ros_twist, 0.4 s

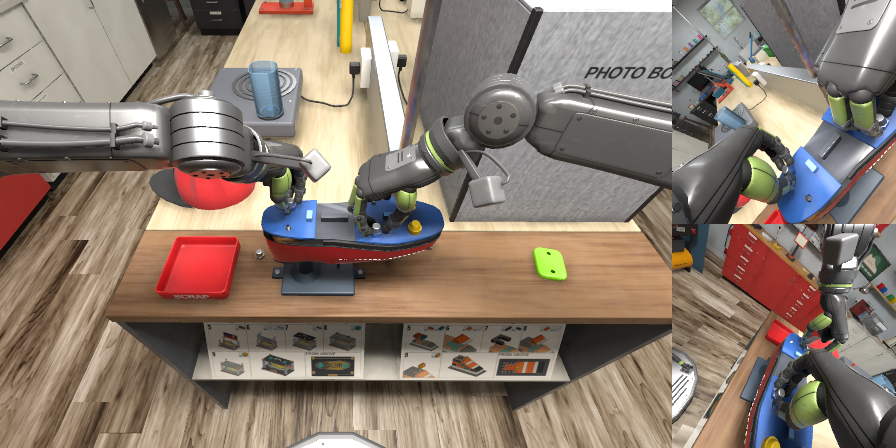R 417 -63 1006, 1 3 -100, 13 99 3, 10, tips 15 33 124, 24 61 126, 5 56 124, -10 42 57, -22 42 51. L 466 74 1006, 3 -2 -100, -96 29 -3, 11, tips 15 -34 124, 24 -59 125, 6 -60 125, -10 -41 57, -22 -41 51. Base. Head 0 50. Camera 99 0 1390, 64 0 -77, 0 -100 0

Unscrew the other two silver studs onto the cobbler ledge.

right_twist: {linear: {x: 0.002, y: 0.003, z: 0.000}, angular: {x: 0.02, y: 0.00, z: 1.48}}
right_gripper: {position: 0.000}
right_thumb: {thumb_x: 0.000, thumb_y: 0.005, thumb_z: -0.002}
right_index: {index_x: 0.000, index_y: -0.003, index_z: -0.002}
right_middle: {middle_x: 0.002, middle_y: -0.004, middle_z: -0.002}
right_ring: {ring_x: 0.001, ring_y: 0.002, ring_z: -0.003}
right_little: {little_x: 0.000, little_y: 0.000, little_z: 0.000}
left_twist: {linear: {x: 0.003, y: -0.004, z: -0.001}, angular: {x: 0.03, y: 0.00, z: 1.46}}
left_gripper: {position: 0.000}
left_thumb: {thumb_x: 0.000, thumb_y: 0.000, thumb_z: 0.000}
left_index: {index_x: 0.000, index_y: 0.000, index_z: 0.000}
left_middle: {middle_x: 0.000, middle_y: 0.000, middle_z: 0.000}
left_ring: {ring_x: 0.001, ring_y: -0.004, ring_z: -0.002}
left_little: {little_x: 0.000, little_y: 0.000, little_z: 0.000}
cmd_vel: {linear: {x: 0.000, y: 0.000}, angular: {z: 0.000}}
head: {pan: 0.00, tilt: 0.00}
